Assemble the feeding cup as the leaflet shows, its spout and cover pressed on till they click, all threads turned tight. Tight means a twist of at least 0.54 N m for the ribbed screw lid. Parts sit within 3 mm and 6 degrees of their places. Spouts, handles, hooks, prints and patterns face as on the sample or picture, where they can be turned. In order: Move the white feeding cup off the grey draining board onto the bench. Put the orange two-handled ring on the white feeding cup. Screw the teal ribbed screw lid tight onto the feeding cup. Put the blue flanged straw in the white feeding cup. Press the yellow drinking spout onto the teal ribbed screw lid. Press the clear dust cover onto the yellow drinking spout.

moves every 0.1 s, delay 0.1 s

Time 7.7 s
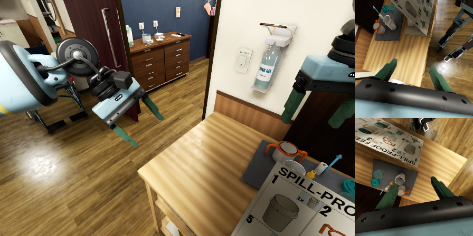C539 R574559317500600500402500518085e632531273 L486579326563577491445537425084e392546282

R542519522501510500500 L530550503490478478500
R541521522501510500500 L530549504490478479500
R540525522500510500500 L530549505489478479500
R534529520500508500500 L530550505489479478500
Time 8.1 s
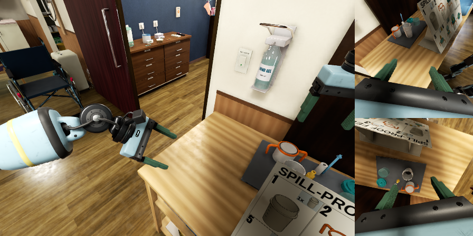C539 R593569326499600500405500532085e637537268 L499601328585553505484534407084e391568278

R528532519500505500500 L529550506490478478500
R522534516 L527550507490478479500
R517535514501501499500 L527549506490478479500
R512529510 L526547506491479480500
